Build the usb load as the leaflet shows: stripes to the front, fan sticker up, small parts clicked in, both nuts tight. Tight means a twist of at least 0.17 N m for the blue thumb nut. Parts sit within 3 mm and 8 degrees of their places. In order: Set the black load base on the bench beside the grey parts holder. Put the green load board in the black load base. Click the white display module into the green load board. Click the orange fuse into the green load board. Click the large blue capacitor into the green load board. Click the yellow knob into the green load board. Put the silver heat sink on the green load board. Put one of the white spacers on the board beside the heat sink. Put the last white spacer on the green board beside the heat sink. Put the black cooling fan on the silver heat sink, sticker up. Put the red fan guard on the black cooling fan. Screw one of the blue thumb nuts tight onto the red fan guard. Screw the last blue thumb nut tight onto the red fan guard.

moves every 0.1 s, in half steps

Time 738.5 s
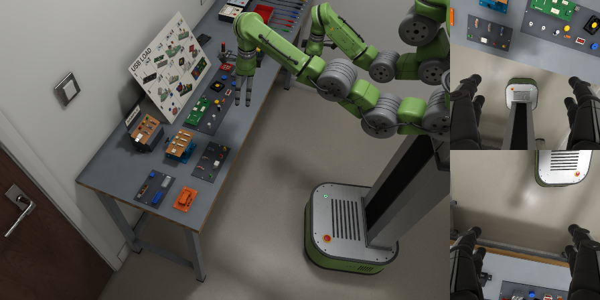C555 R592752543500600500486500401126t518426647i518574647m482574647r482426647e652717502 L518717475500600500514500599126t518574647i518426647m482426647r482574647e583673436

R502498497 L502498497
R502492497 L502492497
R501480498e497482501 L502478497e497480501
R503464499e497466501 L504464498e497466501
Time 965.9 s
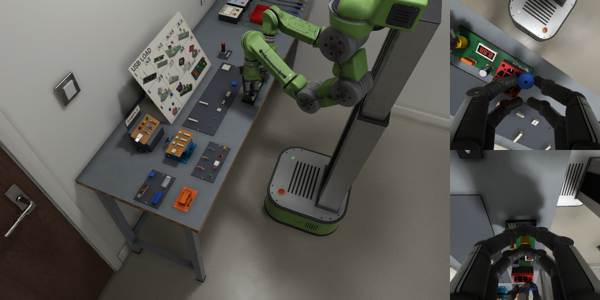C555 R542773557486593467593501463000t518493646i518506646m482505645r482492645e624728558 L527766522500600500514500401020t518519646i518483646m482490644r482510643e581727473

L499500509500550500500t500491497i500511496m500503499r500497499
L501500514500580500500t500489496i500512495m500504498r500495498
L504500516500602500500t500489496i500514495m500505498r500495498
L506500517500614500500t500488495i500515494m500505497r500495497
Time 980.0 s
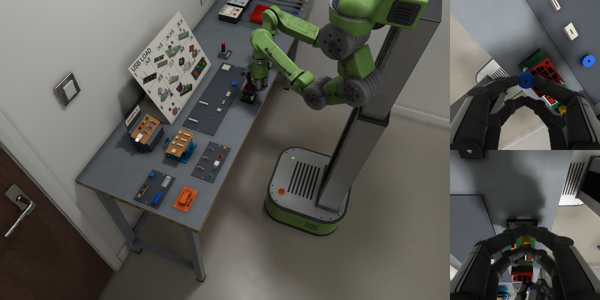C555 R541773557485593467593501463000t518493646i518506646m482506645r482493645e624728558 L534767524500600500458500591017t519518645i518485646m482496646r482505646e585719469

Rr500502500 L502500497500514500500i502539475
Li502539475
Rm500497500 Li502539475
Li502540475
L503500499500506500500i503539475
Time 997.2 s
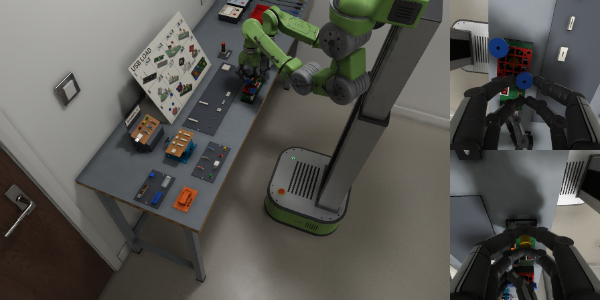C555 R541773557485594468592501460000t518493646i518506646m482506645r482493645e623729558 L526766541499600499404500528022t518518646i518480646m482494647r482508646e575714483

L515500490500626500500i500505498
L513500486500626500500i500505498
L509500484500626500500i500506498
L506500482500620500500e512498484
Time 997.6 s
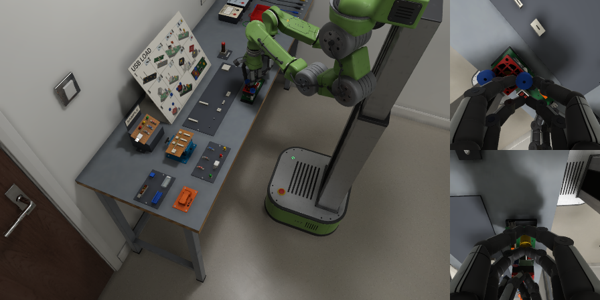C555 R541773557485594468592501460000t518493646i518506646m482506645r482493645e623729558 L529766538499600500471500596020t518517646i518481646m482494647r482508646e578711479

L502500485500598500500t501499499e507504488
L499500490500570500500t501502499i500504498m500499499r500501499
L499500495500542500500t501508499i500497499m500491499r500508499
Lt500510500i500495499m500486500r500514500
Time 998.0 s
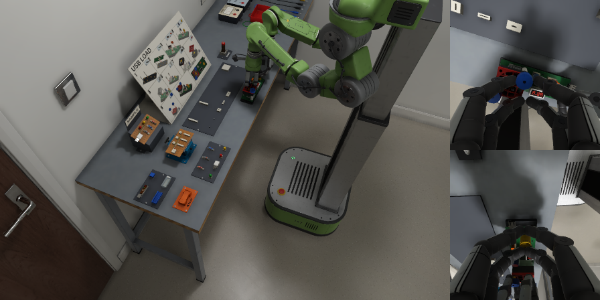C555 R541773557485594468592501460000t518493646i518506646m482506645r482493645e623730558 L529766535499600501515500599027t519522645i518479645m482490646r482512646e579711477

L498500503500484500500t500506501i500494500m500485500
L497500510500450500500t499501502i500494501
L496500514500416500500t500497501i500498501r500504500
L495500516499394497500i500501501r500502500
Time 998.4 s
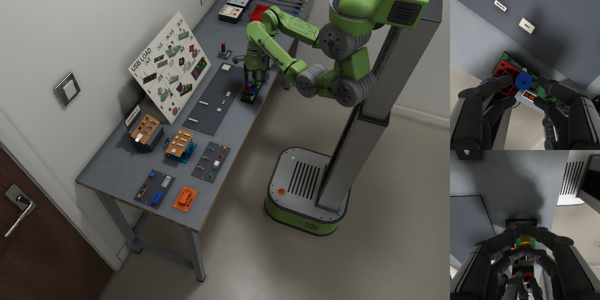C555 R541773557485594468592501460000t518493646i518506646m482506645r482493645e623730558 L529766537498600500484499599035t519525647i518474646m482478646r482522646e578713478

L491500516501384498500t500498500i500503501
L486500515500380500500
L484500511500380500500
L482500508500380500500
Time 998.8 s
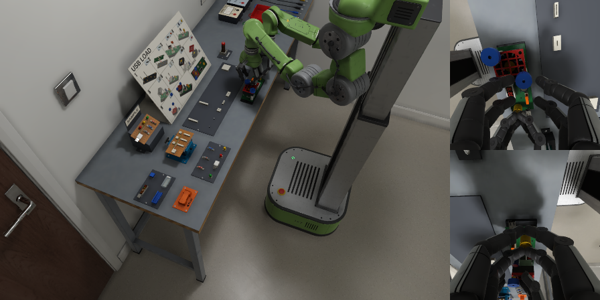C555 R541773557485594468592501460000t518493646i518506646m482506645r482493645e623730558 L526766540499600499411500546030t519523647i518477647m482478646r482523646e575716482

L479500504500380500500
L481500501500380500500
L481500496500380500500
L482500494500380500500
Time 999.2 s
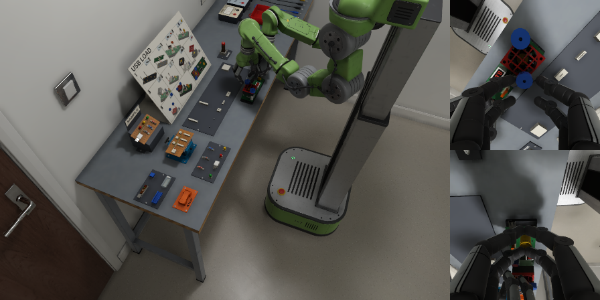C555 R541773557485594468592501460000t518493646i518506646m482506645r482493645e623730558 L523766540500600499403500474030t519523647i518477647m482478646r482523646e573720484

L483500490500380500500
L486500487500380500500
L491500483502382501500
L492500482502382501500
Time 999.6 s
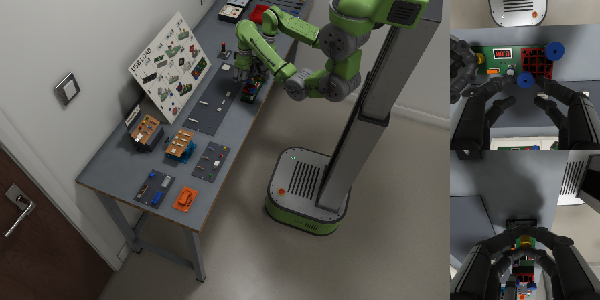C555 R541773557485594468592501460000t518493646i518506646m482506645r482493645e623730558 L520766537500600500465500406030t519523647i518477647m482478646r482523646e571723484

L497500482500380500500e502514492
L499500481500380500500e505508491
Re503496499 L506500482500380500500
L507500483500384500500
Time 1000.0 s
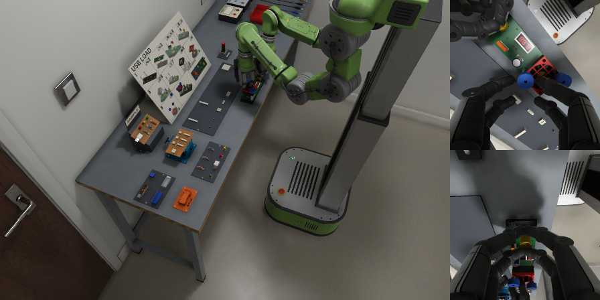C555 R541773557485594468592501460000t518493646i518506646m482506645r482493645e623729558 L520766534500600500537500407030t519523647i518477647m482478646r482523646e572726482

Rm500496500 L507500488500406500500e506506494
Re503502499 L507500492500434500500t500497500i500503500m500502500r500498500e507496492
L504500498500460500500t500495500i500506500m500504500r500496500e504496498
L503502499500478500500t500495500r500496500
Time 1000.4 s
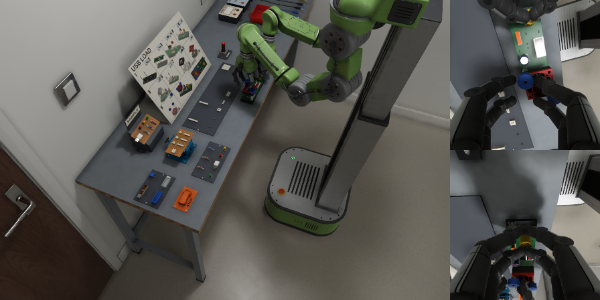C555 R541773557485594468592501460000t518493646i518506646m482506645r482493645e623729558 L522766532500600500578500438025t519520647i518479647m482479646r482521646e574727481

Lt500495500i500506500m500504500r500496500
Lt500501500m500504501r500496501
Lt500498499i500504499m500501500r500498500
Lt500493497i500510496m500507497r500493497
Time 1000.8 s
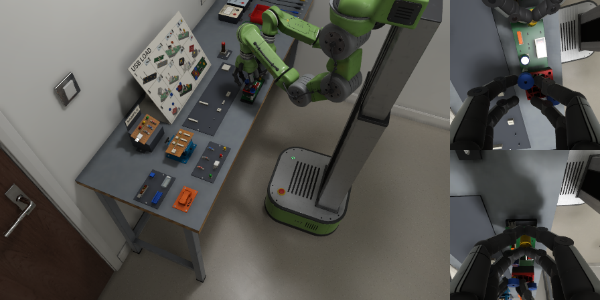C555 R541773557485594468592501460000t518493646i518506646m482506645r482493645e623729558 L522766532500600500581500441021t519519647i518483647m482483646r482517647e574727481

L498500499500504500500t500488496i500515494m500512495r500488495
L496500502500526500500t500487495i500517493m500513494r500487494
L493500505500552500500i500518493m500510496r500490496
L491500511500584500500t500488496m500505498
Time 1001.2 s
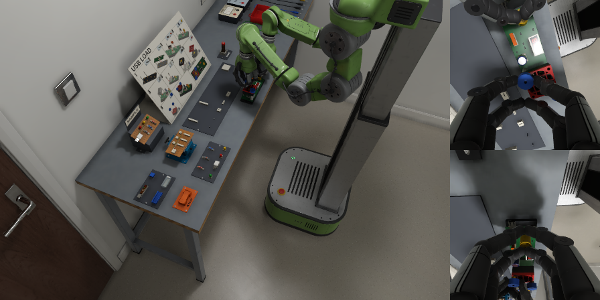C555 R541773557485594468592501460000t518493646i518506646m482506645r482493645e623729558 L521766533500600500564500423018t519518646i518484647m482494642r482506642e573726481

L492500514500606500500r500496499
Rr500502500 L493500517500618500500
L494500518500620500500
L499500518500620500500
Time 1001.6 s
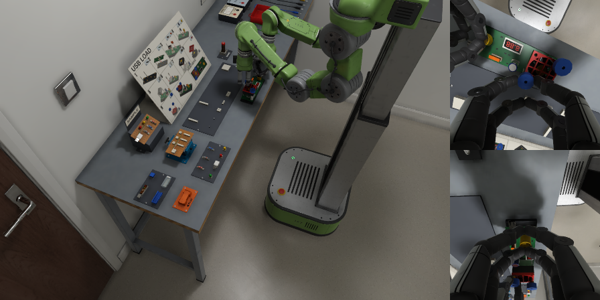C555 R541773557485594468592501460000t518493646i518506646m482505645r482493645e623729558 L520766536500600500487500401018t519518647i518484647m482494642r482506642e572723483

L504500516500620500500
Rm500497500 L507500516500620500500
L509500512500620500500
L513500510501618498500
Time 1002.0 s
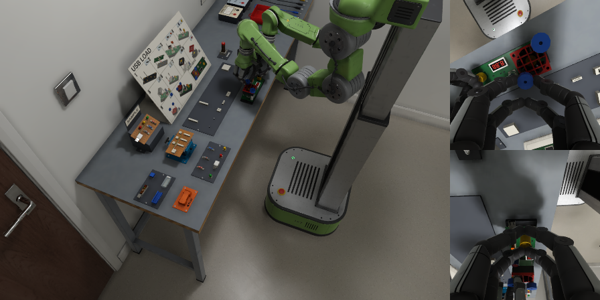C555 R541773557485594468592501460000t518493646i518506646m482505645r482493645e623729558 L522766539500600500424500436018t519517647i518483647m482494642r482506642e572720484

L514500508501618498500
L514500504500620500500
L516500500500620500500
L515500497500620500500
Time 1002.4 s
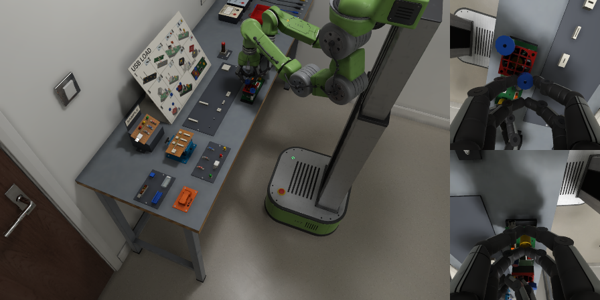C555 R541773557485594468592501460000t518493646i518506646m482505645r482493645e623729558 L526766540500600500403501524018t519517647i518483647m482494642r482506642e574717483

L513500494500620500500
L512500491500620500500
L510500487501620498500
L506500485501620498500
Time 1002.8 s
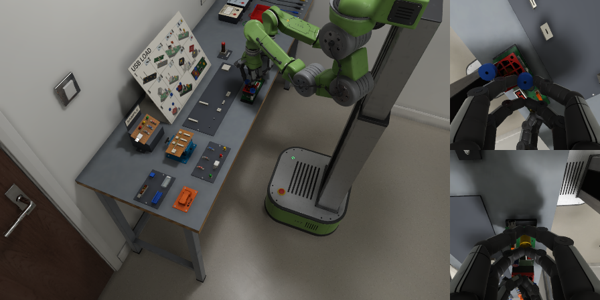C555 R541773557485594468592501460000t518493646i518506646m482505645r482493645e623729558 L528766538501600500453501588018t519517647i518483647m482494642r482506642e577714480

L505500484500616500500
L501500487500594500500
L499500490500568500500t500491497i500514495m500503499r500497499
L499500495500540500500t500497499i500505499m500501500r500499500
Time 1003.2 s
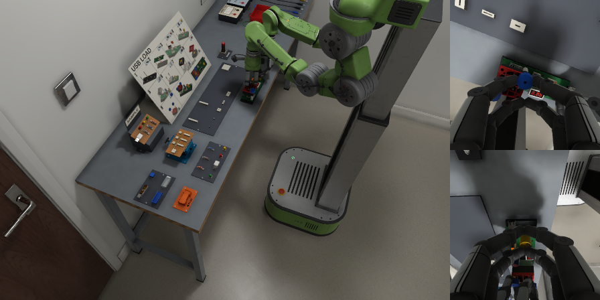C555 R541773557485594468592501460000t518493646i518506646m482505645r482493645e623729558 L529766535500600499512501599018t519517647i518483647m482493642r482506643e578711478

L498500499500518500500t500501500i500499500m500499500r500501500e501504498
L498502503500484500500t500501500i500499500m500499500r500501500
L498502508500450500500t500502500i500499500m500498500r500502500
L496500514500416500500t500502500i500498500m500497500r500503500
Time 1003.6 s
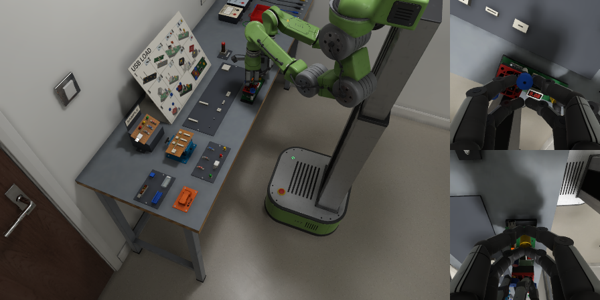C555 R541773557485594468592501460000t518493646i518506646m482505645r482493645e623730558 L529766536500600500493500600023t519519647i518480648m482492643r482508643e578712478

L495502516500394500500t500505499i500495499m500493501r500508501
L493500517500382500500t500504500m500490503r500510503
L489500515500380500500t500502500m500490503r500510503
L484500511500380500500i500499499m500492502r500508502
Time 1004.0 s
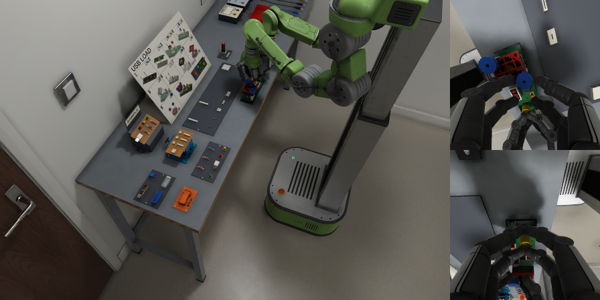C555 R541773557485594468592501460000t518493646i518506646m482505645r482493645e623729558 L527766539500600500422500563031t519523647i518476647m482482645r482518646e576716481

L482502508500380500500i500501500m500495501r500505501
L482500503500380500500m500497501r500503501
Rm500498500 L483500502500380500500m500498501
L481500496500380500500
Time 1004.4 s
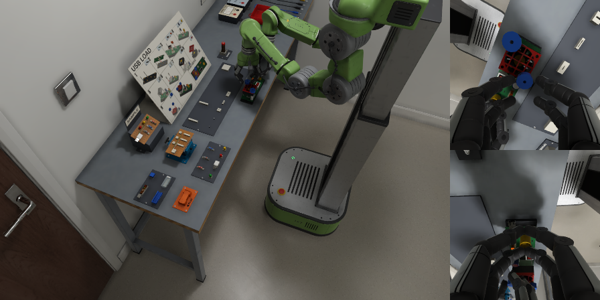C555 R541773557485594468592501460000t518493646i518506646m482506645r482493645e623729558 L524766540500600500401500484030t519523647i518477647m482478646r482522647e573720484

L482500494500380500500r500501500
L483500490500382500500
Rr500501500 L486502487500382500500
L490502485500380500500
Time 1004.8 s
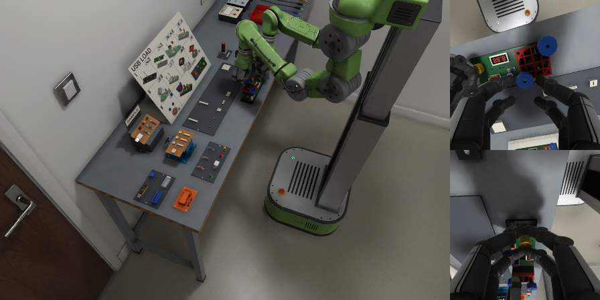C555 R541773557485594468592501460000t518493646i518506646m482506645r482493645e623730558 L521766538500600500446500416030t519523647i518477647m482478646r482523647e572723484

L493500484498380499500
Rm500498500 L496500484498380499500
L498500483500382500500e502510492
L503500483500380500500e509506489
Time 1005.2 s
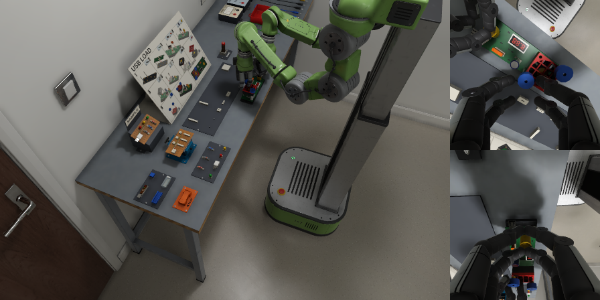C555 R541773557485594468592501460000t518493646i518506646m482506644r482493644e623729558 L520766535500600500527500404030t519523647i518477647m482478646r482523647e571726483

L507500483500384500500e510502487
L507500488500406500500e508502491
L505502491500434500500t500497500i500503500m500503500r500497500e507500492
Rr500502500 L503500495500460500500t500495500i500505500m500505500r500495500
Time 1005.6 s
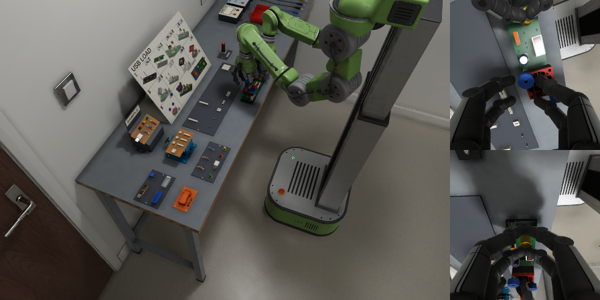C555 R541773557485594468592501460000t518493646i518506646m482506644r482493644e623729558 L522766532500600500577500436027t519521647i518478647m482479647r482522647e573727481

Rm500497500 L501500498500478500500t500495500i500505500r500495500
Lt500499500i500505500m500505500r500495500
Lt500497499i500502499m500502499r500498499
Lt500493497i500508497m500507497r500493497
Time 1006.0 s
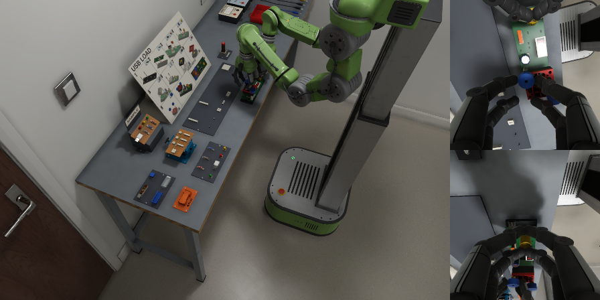C555 R541773557485594468592501460000t518493646i518506646m482506644r482493644e623729558 L522766532500600500581500441022t519520647i518482647m482484646r482517646e574727481

Lt500488496i500514495m500512495r500487495
L499500502500504500500t500487495i500516494m500513495r500487495
L498500503500524500500t500487495r500490496
L494500506500552500500r500495498
